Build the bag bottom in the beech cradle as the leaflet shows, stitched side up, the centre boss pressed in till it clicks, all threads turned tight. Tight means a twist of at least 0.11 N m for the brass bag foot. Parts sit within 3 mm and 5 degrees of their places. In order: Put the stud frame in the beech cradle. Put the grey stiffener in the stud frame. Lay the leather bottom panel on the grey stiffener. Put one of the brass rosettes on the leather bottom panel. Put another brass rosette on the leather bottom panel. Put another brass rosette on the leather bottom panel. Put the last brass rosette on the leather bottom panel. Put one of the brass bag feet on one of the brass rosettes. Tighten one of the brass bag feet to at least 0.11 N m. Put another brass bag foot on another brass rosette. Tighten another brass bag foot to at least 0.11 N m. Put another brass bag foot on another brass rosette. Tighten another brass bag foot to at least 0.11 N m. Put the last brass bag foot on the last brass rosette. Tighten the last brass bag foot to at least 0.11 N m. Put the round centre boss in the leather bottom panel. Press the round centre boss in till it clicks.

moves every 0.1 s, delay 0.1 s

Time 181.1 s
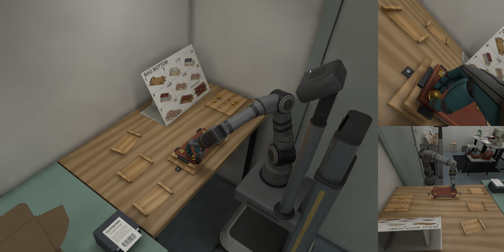C541 R507740476500600500427500568020t513523604i520555605m506556605e596680497

R500498502500443501500t500499500m500501500
R500498502500438501500t500497501m500501501
R500498501500436501500e492554570
R500499501500435501500
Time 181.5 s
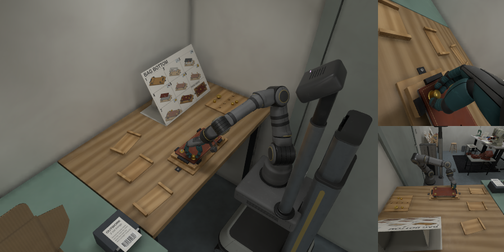C541 R507740476501600501401500517020t513524604i520556605m505556605e598688519

R500500501499435500500
R499501501500435500500
R499501501500435500500e456560521
R500502501500434500500
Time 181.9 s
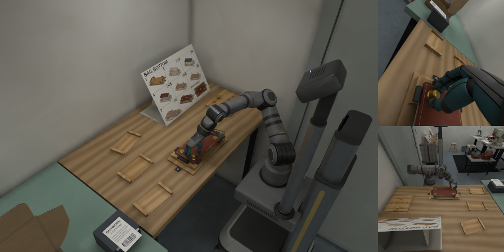C541 R507740476500600500415500447021t513523605i520556605m505555606e590708536

R500502501500434500500
R500502500500434500500e447531481
R500501500500434500500
R500500500500434500500
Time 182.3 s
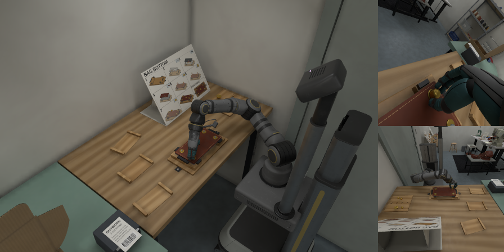C541 R507740476500600501474500404021t513523605i520556605m505555606e574723537

R501500500500435500500e456491456
R501499500500438500500e466479453
R501498500500455500500
hold
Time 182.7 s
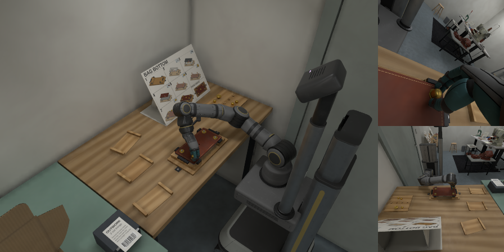C541 R507741476500600499545500411021t513523605i520556605m505555606e560724524

hold
hold
hold
hold
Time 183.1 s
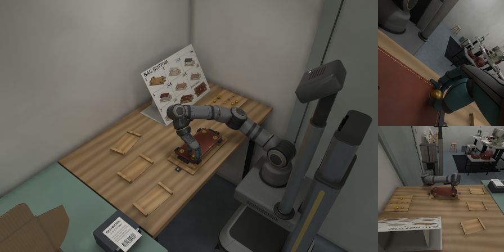C541 R507740476500600499563499423021t513523605i520556605m505555606e557721519

R500499500501501500500t500506500i500497501m500494500e502493499
R500499500501502500500e504492500
R501499501501504500500t500506500i500496500m500494500e507491503
R501499501500505500500t500501500i500494500m500494500e507493504
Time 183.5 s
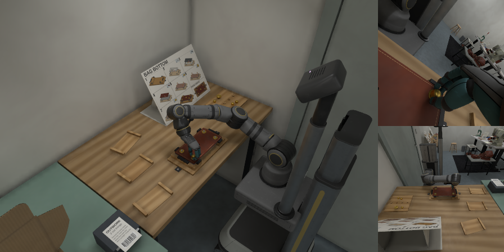C541 R507740476500600500562500422014t513526605i520554606m505551606e557720518

R501499501500509500500i500494499m500499499
R500499501500513500500t500504499i500499500m500497499
R500500501500525501500t501511497i500498498m500496497
R500499501500537501500t502515495i499496498m499493497
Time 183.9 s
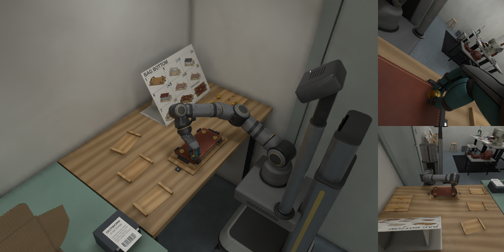C541 R507740476500600501553500416012t512526605i520551606m506550606e560717520

R500499501499551501500t502516495i499494498m499492496
R501498501499561500500e553481532
R501498501499567500500i499493498
R501498501499569500500
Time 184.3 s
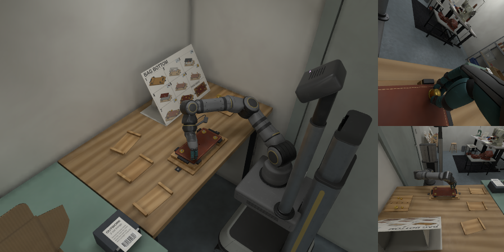C541 R507740476500600501509501400010t512528604i520552605m505550605e572713529

R501498500499569501500
R501498500499569501500
R501498500499570501500
R501499499499570501500e549443434
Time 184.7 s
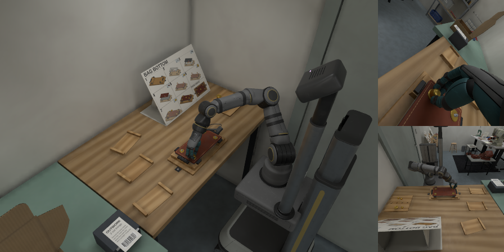C541 R507740476500600501436501423010t512528605i521551605m505549605e592699530

R500500499499569501500
R500502499499569501500
R499503499499569500500e504475431
R499503499500569500500t504514495m500493497e487485442
